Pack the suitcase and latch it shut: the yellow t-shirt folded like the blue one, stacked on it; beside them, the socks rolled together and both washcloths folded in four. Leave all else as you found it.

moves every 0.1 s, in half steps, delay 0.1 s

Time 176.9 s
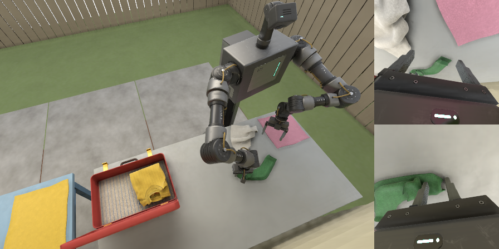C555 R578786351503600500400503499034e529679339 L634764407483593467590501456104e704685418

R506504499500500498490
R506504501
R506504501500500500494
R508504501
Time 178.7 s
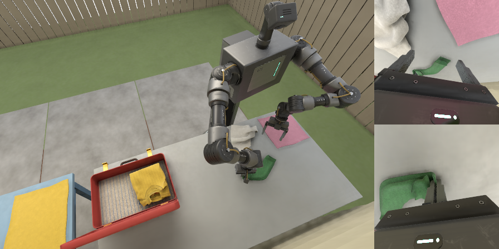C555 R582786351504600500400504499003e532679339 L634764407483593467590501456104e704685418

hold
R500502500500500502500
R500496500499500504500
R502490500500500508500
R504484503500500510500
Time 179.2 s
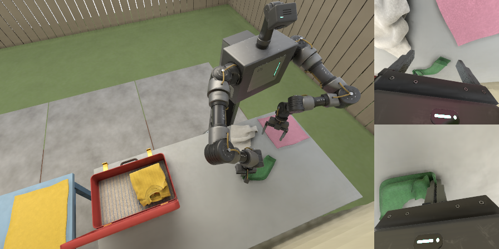C555 R582786351502600500400502499003e533679339 L634764407483593467590501456104e704685418

R506478501500500512500
R508474501499500514500
R510474500501500516500
R510478500501500516500
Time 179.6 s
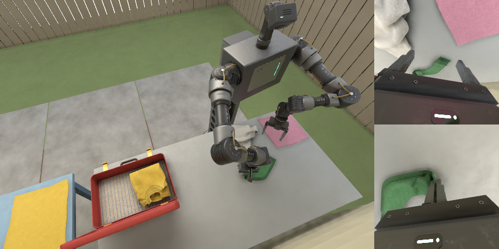C555 R583781352494600500400494499003e539676338 L634764407483593467590501456104e704685418

R512478500501500516500
R514478501499500516500
R518480499499500518500
R520482500499500518500
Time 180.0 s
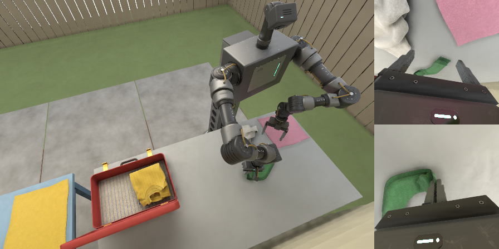C555 R586777351481598500402481499003e553673338 L634764407483593467590501456104e704685418

R520484502501500518500
R518486501501500518500
R520488502501500518500e572490516
R522488500499500518500e578486519
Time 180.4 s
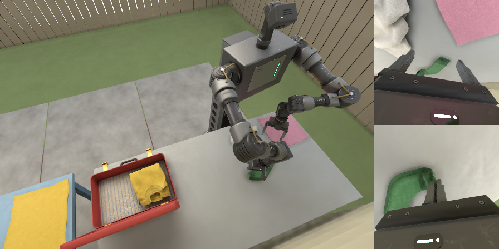C555 R590774352471596500404471499003e562672340 L634764407483593467590501456104e704685418

R524488500498500520500e577486525
R522492500500500520500e572492528
R522496500501498518500e574498530
R522502500499500518500e573506534
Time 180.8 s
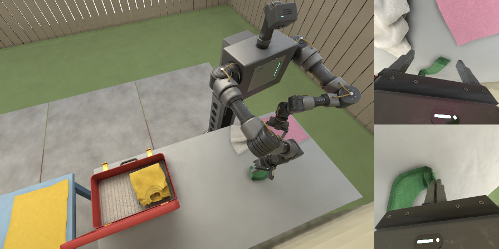C555 R595772352458591500409458499003e577669344 L634764407483593467590501456104e704684418

R522502500499500518500e572508538
R522506500499500518500e572516542
R522508502499500518500e571522546
R520510502499500518500e566522551
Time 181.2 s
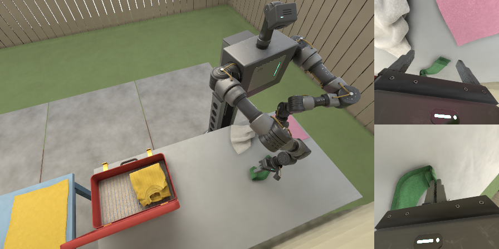C555 R600773352446584500416446499003e595672354 L634764407483593467590501456104e704685418

R518512501501500518500e563528556
R518514499499498516500e558532558
R514516501499498514500
R512514500498500512500
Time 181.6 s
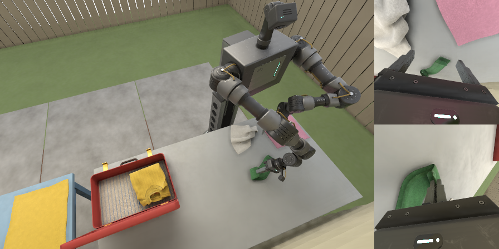C555 R603776352437577499423437499003e606678365 L634764407483593467590501456104e704685418

R508512501500500508500
R504508501499500504500
R500504502
hold
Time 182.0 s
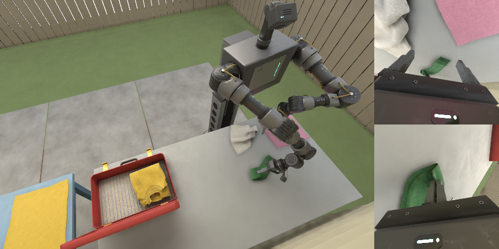C555 R604778352434575499425434499003e610683370 L634764407483593467590501456104e704685418

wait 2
R500500500
hold
R502502498
R507506497501500496500
R509510498501500492500
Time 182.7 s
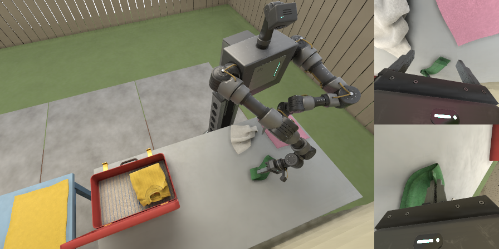C555 R605778352434575499425434499003e610683370 L634764407483593467590501456104e704685418

R511510496501500486500
R514508499501500484510
R518504499501500482500
R524500500499500482511
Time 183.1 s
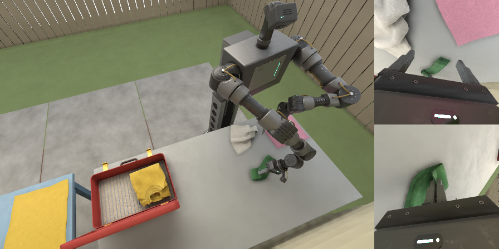C555 R607780351441581500419441499007e606680365 L634764407483593467590501456104e704685418

R533496500500500480500
R533490500500500478506
R522484500500500478500
R512476500500500480506
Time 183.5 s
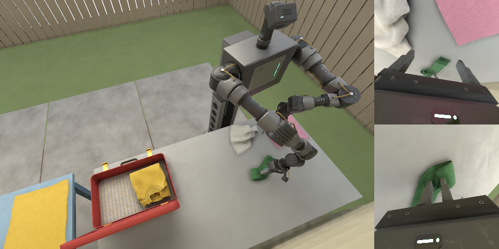C555 R613779351452588500412452499020e603676361 L634764407483593467590501456104e704685418

R508470501502500480500
R506468499501500482506
R506472501501500482500
R502476500501500484506
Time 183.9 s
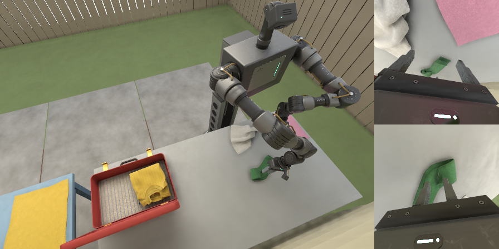C555 R615774351464593500407464499032e594668353 L634764407483593467590501456104e704685418

R498478500501500484500
R492480499501500484505
R487482502501500484500
R482482501501500484506
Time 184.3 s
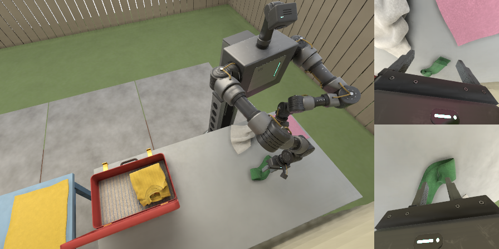C555 R614769351477597500403477498043e582662346 L634764407483593467590501456104e704685418

R479482502501500484500
R473484501501502484505
R469486500501500484500
R468488498501500484504
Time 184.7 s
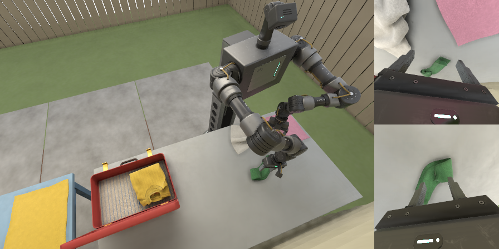C555 R610765352488599500401488499054e569659341 L634764407483593467590501456104e704685418

R470490498501500486500
R473492501500500490500
R480496500500500492500
R488498500
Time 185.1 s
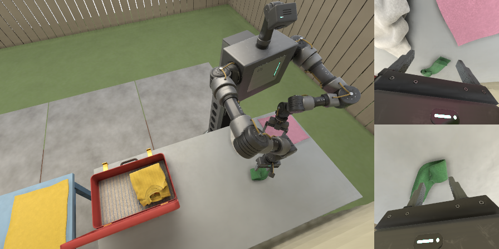C555 R604763351497600500400497498058e558658338 L634764407483593467590501456104e704685418

hold
R500500500500500500503
R500500500
hold
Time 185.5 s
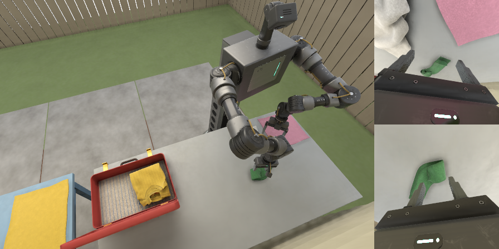C555 R603763351498600500400498499058e556658338 L634764407483593467590501456104e704685418

hold
hold
R498504500500500498500 L507500503
R496508499500500498496 L517498507498502500500
R492516500501500496500 L530498512498504500500
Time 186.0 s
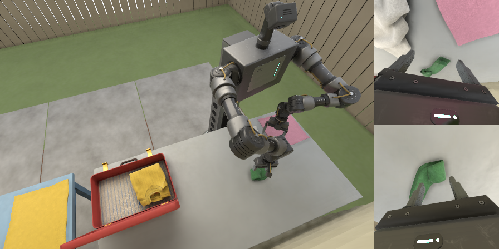C555 R603764351499600500400499499061e556658338 L634764407483593467590501456104e705685418

R492520500501500496493 L541498518500504500500
R487526502499500494500 L551498520500504500500
R488530500499500494497 L557496523500506500500
R486532499499500494500 L558496525500506500500
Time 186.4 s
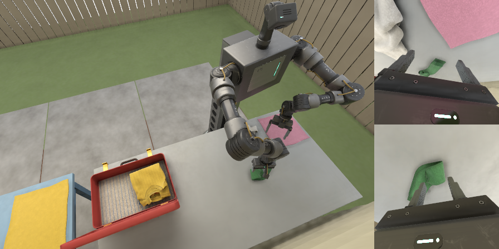C555 R600768351503600500400503499051e551663337 L644764410482593467588500453104e718685428

R488530500500500492500 L558496525500506500500
R486528499 L553498522500506500500
R487524502501500494497 L545498519500506500500
R492518500 L536498515
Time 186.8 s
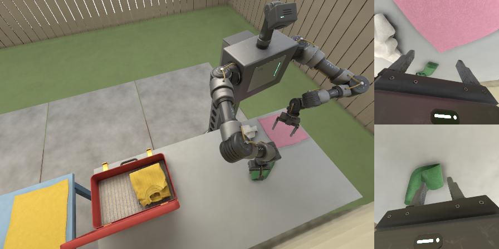C555 R598774351507600500400507498048e546668337 L655763415481593468586500449104e730685443

R494514499501500496500 L527498509500502500500
hold
L504500501
hold
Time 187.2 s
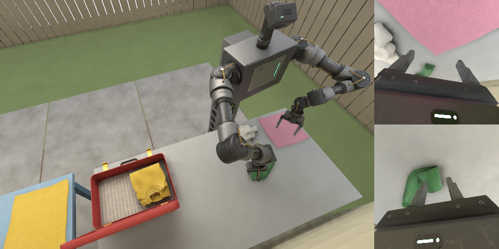C555 R597777351509600501400509499048e544669337 L659763417480593468585500448104e733685448

hold
R500508502
R500524502
R500536502
R500536500498502500500 L500500500
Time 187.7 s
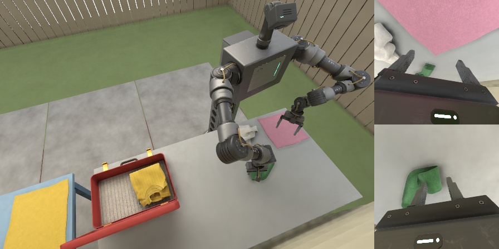C555 R597779351509600501400509499048e545671337 L659763417480593468585500448104e733685448

R502526500498502500500
R502514500
R500506500
R500504500
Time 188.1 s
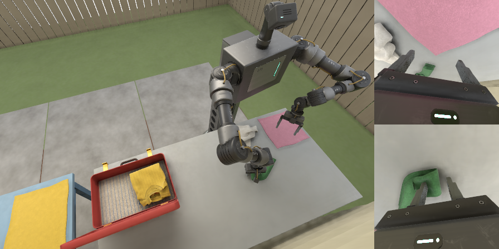C555 R597784351509600500400509499048e546675338 L659763417481593468585500448104e733685448

R500504500
R500504500
hold
hold
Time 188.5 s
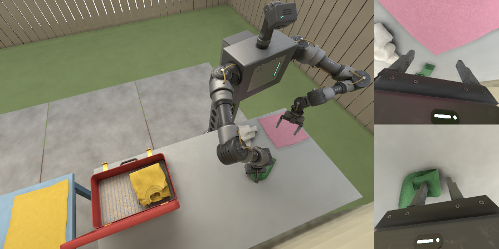C555 R597785351509600500400509499048e546675338 L659763417481593468585500448104e733685448

R502502500500500500493
R504502501
R506502501500500500486
R506502501
R504502501500500502493
